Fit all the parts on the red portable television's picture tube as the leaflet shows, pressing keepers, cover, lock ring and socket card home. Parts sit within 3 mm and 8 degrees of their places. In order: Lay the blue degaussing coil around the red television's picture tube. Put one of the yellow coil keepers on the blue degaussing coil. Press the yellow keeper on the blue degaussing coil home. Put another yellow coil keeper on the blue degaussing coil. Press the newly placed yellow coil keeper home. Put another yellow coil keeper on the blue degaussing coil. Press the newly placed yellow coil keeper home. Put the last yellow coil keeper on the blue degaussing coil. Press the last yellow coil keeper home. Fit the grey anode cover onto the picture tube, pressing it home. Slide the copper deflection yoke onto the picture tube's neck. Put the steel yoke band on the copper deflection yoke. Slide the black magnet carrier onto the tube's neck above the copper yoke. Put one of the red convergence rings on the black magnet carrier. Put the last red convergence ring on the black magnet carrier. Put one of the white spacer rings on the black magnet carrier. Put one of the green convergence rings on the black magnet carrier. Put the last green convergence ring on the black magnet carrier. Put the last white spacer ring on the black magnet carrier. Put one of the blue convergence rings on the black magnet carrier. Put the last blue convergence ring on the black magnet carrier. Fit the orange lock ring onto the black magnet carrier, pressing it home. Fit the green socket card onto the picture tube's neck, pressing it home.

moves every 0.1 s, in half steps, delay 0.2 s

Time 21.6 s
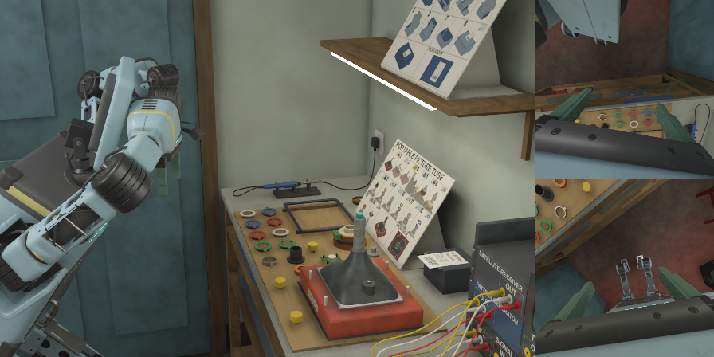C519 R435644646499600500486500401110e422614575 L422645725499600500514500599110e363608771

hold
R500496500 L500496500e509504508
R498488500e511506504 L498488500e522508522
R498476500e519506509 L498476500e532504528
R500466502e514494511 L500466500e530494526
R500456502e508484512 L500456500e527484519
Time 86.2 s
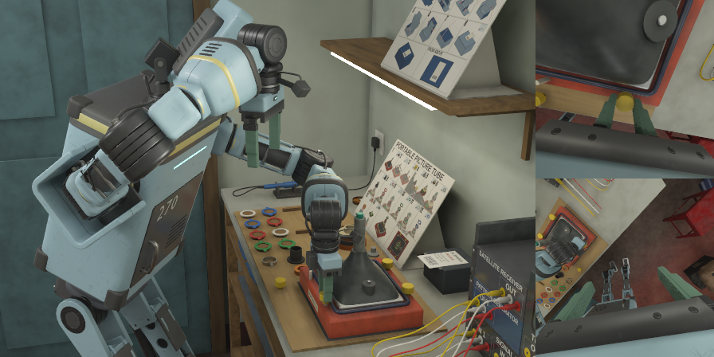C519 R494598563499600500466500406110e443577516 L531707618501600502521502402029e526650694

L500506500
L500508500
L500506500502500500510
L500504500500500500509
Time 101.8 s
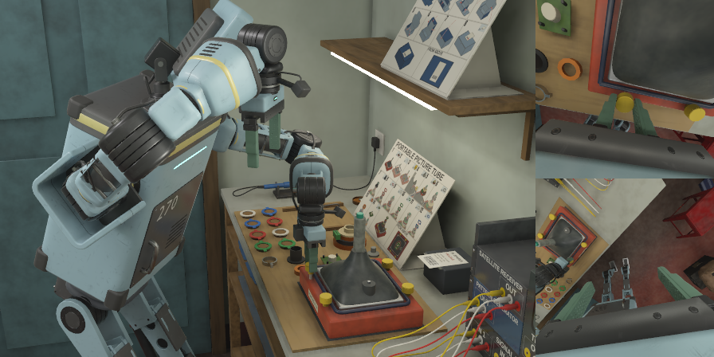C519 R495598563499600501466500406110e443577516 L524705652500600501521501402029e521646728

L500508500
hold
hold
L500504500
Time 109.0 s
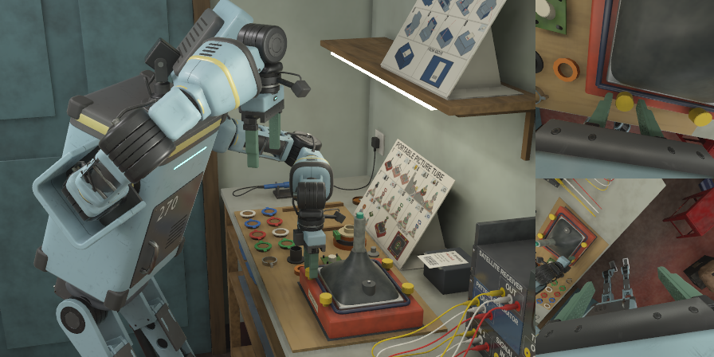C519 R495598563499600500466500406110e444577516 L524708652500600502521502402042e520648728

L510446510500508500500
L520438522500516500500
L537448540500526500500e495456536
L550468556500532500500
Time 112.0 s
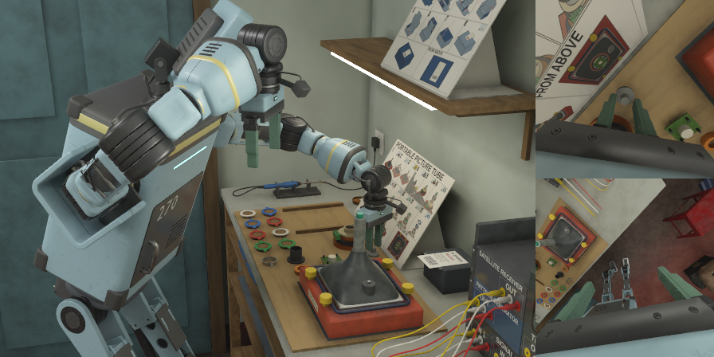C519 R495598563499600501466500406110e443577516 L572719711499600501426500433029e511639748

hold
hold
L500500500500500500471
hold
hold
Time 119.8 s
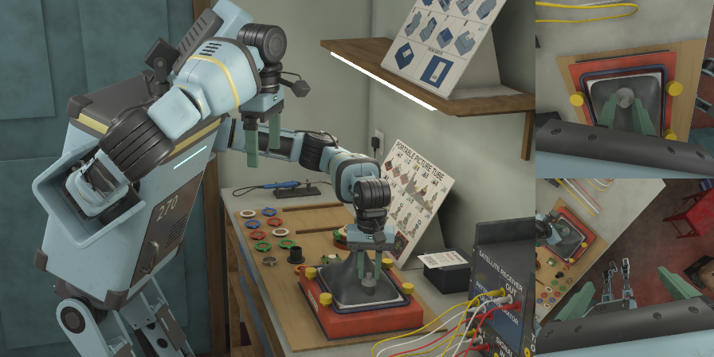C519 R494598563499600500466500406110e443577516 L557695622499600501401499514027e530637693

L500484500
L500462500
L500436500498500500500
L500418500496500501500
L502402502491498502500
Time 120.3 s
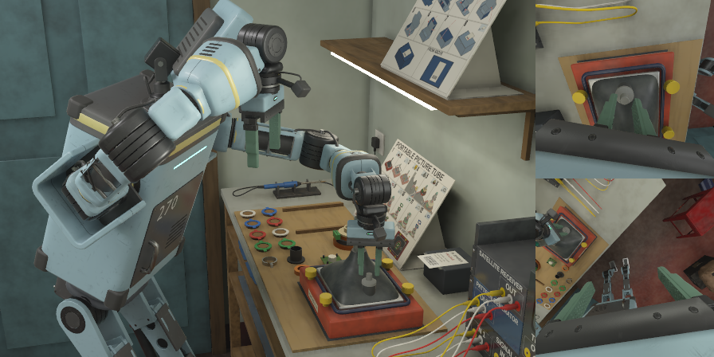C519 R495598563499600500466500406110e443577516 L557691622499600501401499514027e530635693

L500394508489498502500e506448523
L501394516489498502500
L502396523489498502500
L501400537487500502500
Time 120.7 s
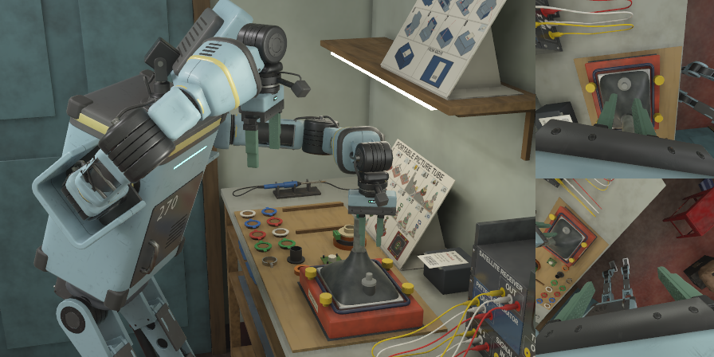C519 R495598563499600501466500406110e443577516 L557670622499600495401499513027e532626696

L500410551487500502500
L501434569489498502500
L502460586489498502525
L502492596489498502500
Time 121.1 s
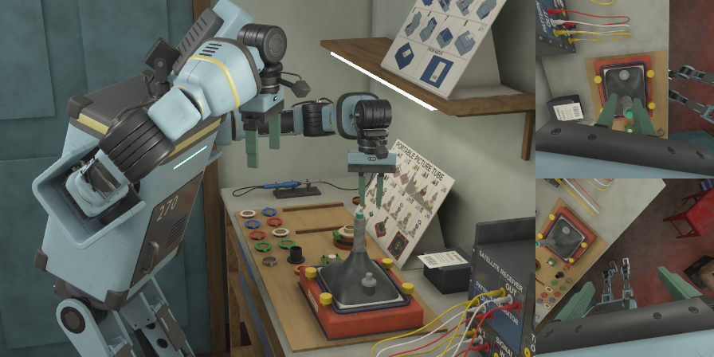C519 R494598563499600501466500406110e443577516 L557648630498599486401499512027e531617706

L501518600489498502500
L502538596489500502500
L501552592489500502500
L500560587489498502500
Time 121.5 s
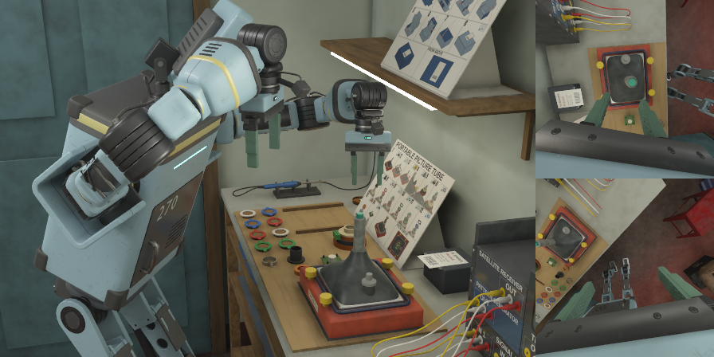C519 R494598563499600501466500406110e443577516 L557645651497597477401499510052e526619727

L500564586487498502500
L500568584487500502500
L501570582489498502500
L501568580489498502500
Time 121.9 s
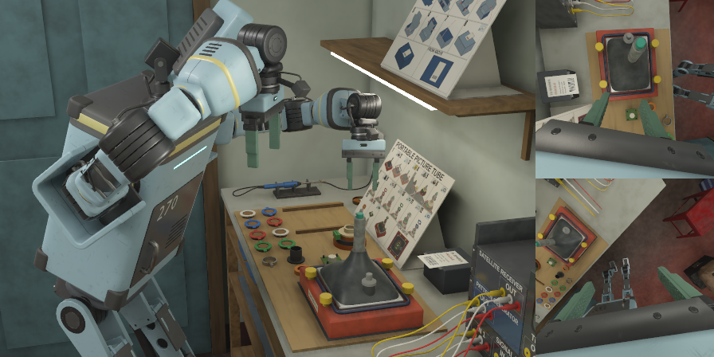C519 R494598563499600501466500406110e443577516 L557658670496595469400499510052e514626746

L501570582489498502500
L501570580487498502500
L501570582487498502500
L501568582490500500500
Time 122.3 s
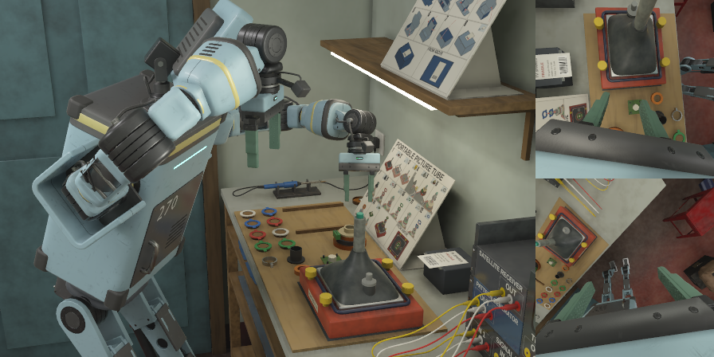C519 R494598563499600501466500406110e443577516 L557673688495592460400499509052e501628760

L500568584490500500500
L500566586489498502500
L500562586489498502500
L500552586490498500500
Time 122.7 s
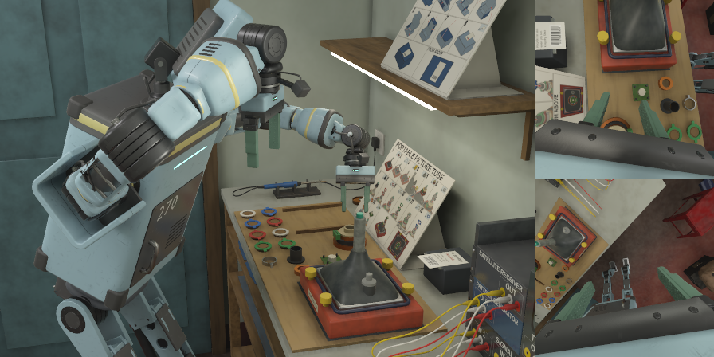C519 R494598563499600501466500406110e443577516 L557688706495588452400499508052e492627766

L499540577492498500500
L501526561
L501514539498500500500
L501504518
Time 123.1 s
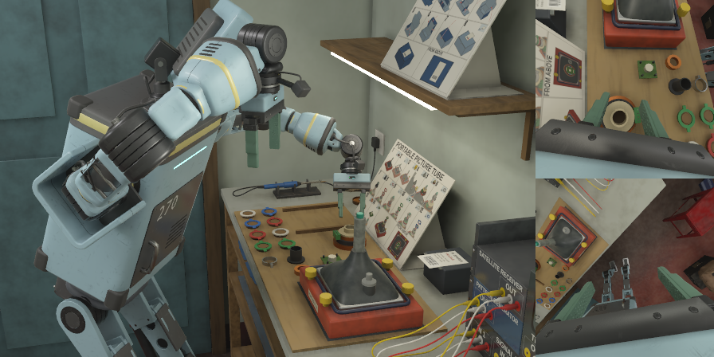C519 R494598563499600501466500406110e443577516 L557700725495583445400499507052e489628768

hold
hold
L500500500
L500502500
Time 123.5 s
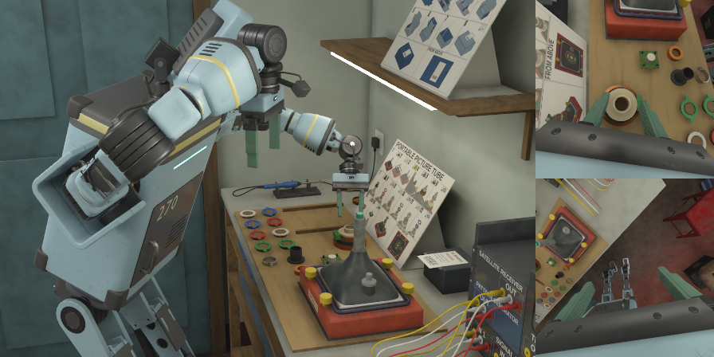C519 R494598563499600501466500406110e443577516 L557701730495583444400499507052e488628769

L500512498
L499524496498500500500
L499536496498498500500
L499540496498498500500
L500536498e512508492
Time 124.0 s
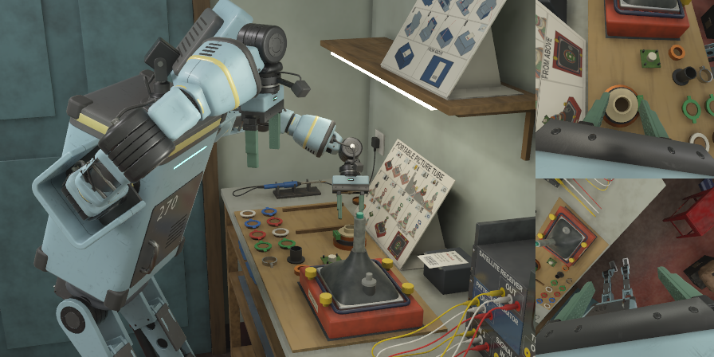C519 R494598563499600501466500406110e443577516 L557704730495582444400499507052e489629768

L500526500
L502512500
hold
hold
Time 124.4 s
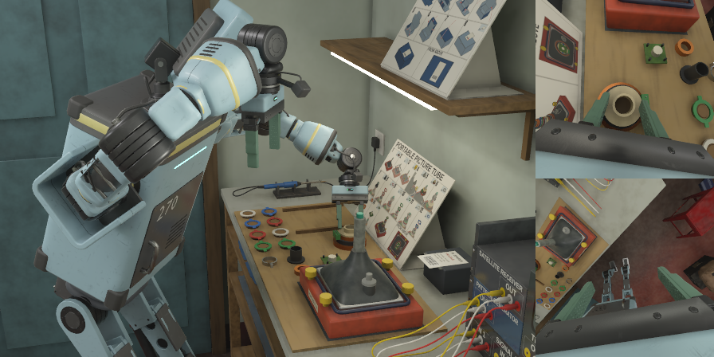C519 R495598563499600500466500406110e444577516 L557711729496582443400500506052e491631767

L500500498500500500460
L500500498500500500460
L500500500500500500460
L500500500500500500464
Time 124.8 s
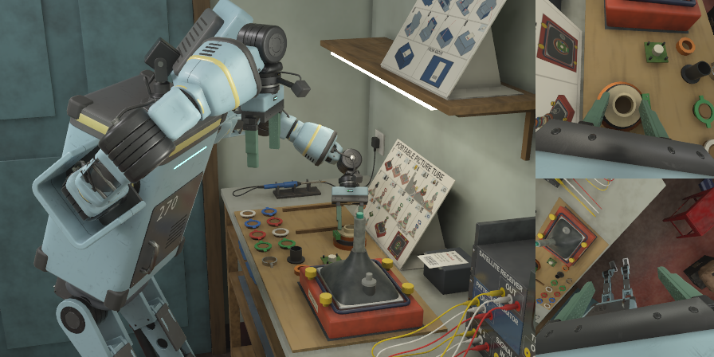C519 R494598563499600501466500406110e443577516 L557712729496582443400499506042e491632766

hold
hold
L500482500
L500462498
L502436490
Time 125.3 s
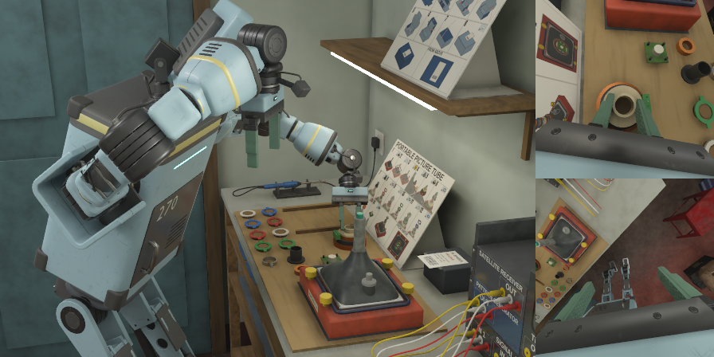C519 R494598563499600500466500406110e443577516 L557712729496582443400499506036e491632766

L500418480
L499406461
L498408447
L496412434
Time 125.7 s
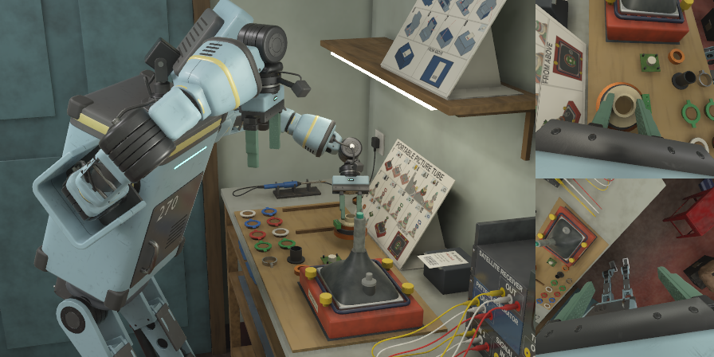C519 R495598563499600500466500406110e443577516 L557700727496582443400499506036e488627769

L497418428
L496424424
L495426418
L496428416
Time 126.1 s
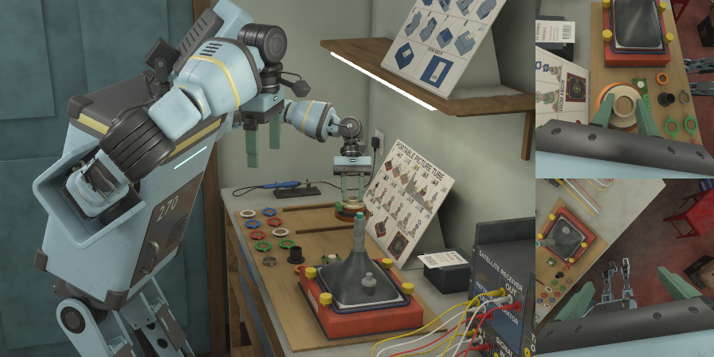C519 R495598563499600500466500406110e444577516 L557679711496582444400499506036e488623769

L495430418
L496432416
L496434414
L497436412e550500463
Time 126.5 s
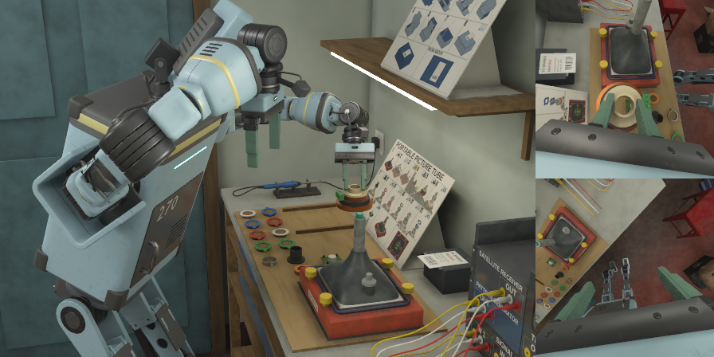C519 R495598563499600500466500406110e444577516 L556663693496583444400499506036e495625765

L495438409
L495440409500500500500
L495446407
L494450405
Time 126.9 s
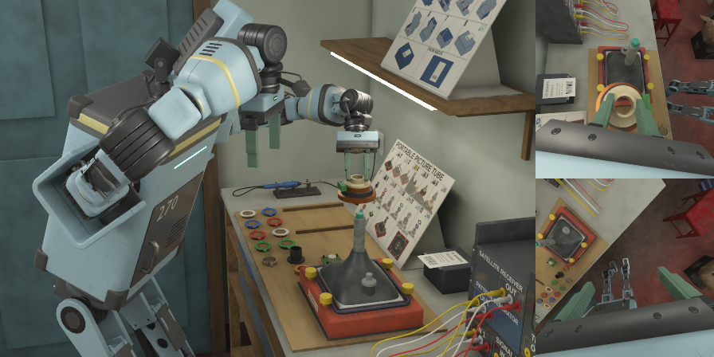C519 R495598563499600500466500406110e443577516 L555651676496583444400499506036e504625758

L494458403
L494472403
L495490407e541492437
L495514430
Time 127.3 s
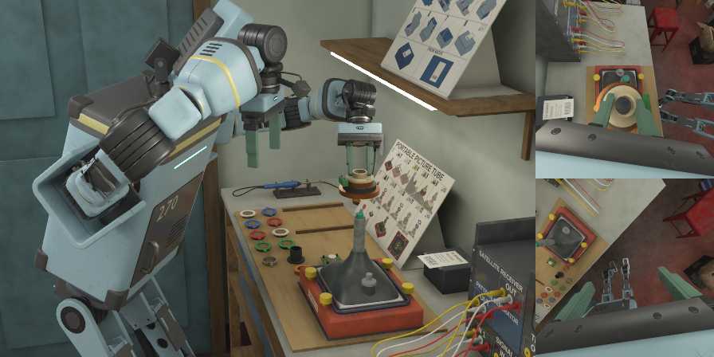C519 R495598563499600500466500406110e443577516 L554641655496583444400499506036e516624744

L496530458
L497530483
L498522498500500502500
hold
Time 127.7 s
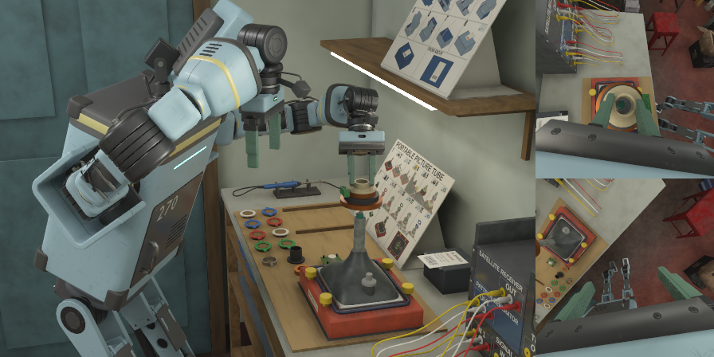C519 R495598563499600501466500406110e443577516 L553643639496583444400499505036e523625734

L502502500
hold
hold
L497512506498500500500
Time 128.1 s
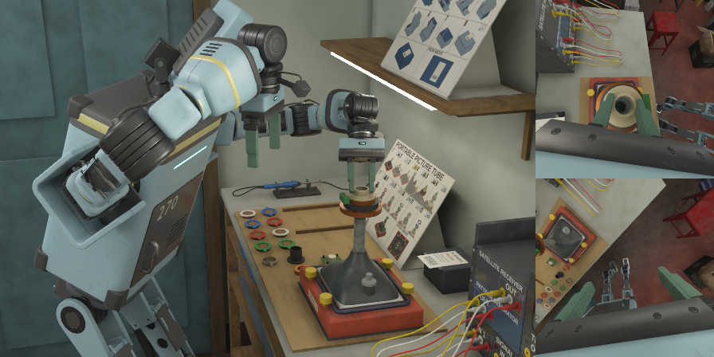C519 R495598563499600500466500406110e443577516 L553646638496583444400499505036e523626734

L495526507496500497500
L495542505
L498552502
L500550500
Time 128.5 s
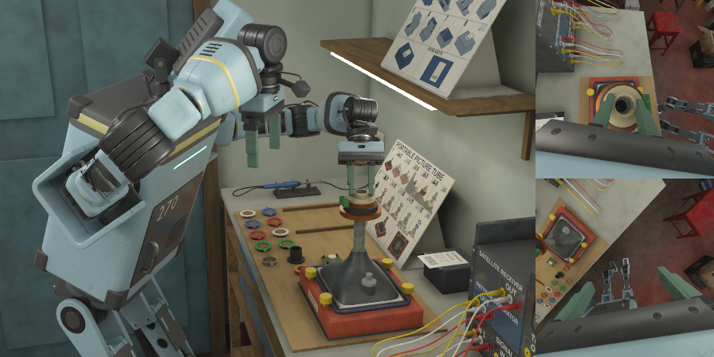C519 R495598563499600501466500406110e443577516 L553649639497582443400500505036e521628735

L500536500
L500518502
hold
hold
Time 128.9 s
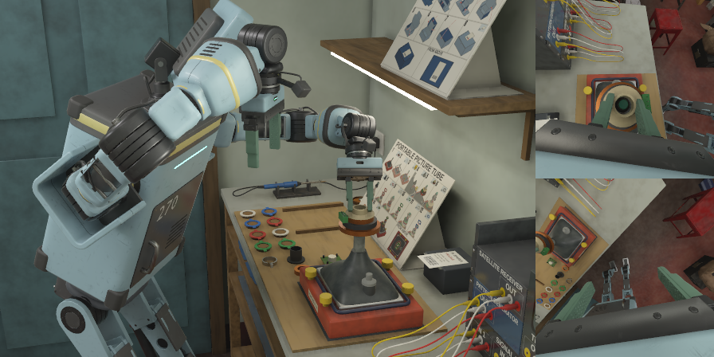C519 R495598563499600501466500406110e443577516 L553660639497582443400500505036e520632737

hold
L501500496500500502500
L501500494
L501502496
L500502500
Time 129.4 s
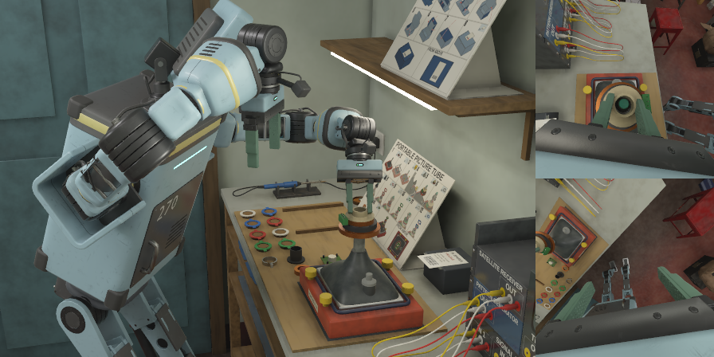C519 R495598563499600500466500406110e443577516 L553661639496582443400499505036e520632737

L498504502
L498506502
L500508500
L500506500
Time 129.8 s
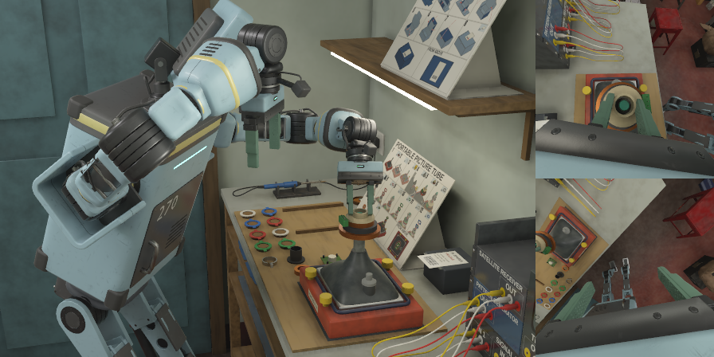C519 R495598563499600500466500406110e443577516 L553661639496582443400499505036e520633736

L500502500
hold
hold
L500514500
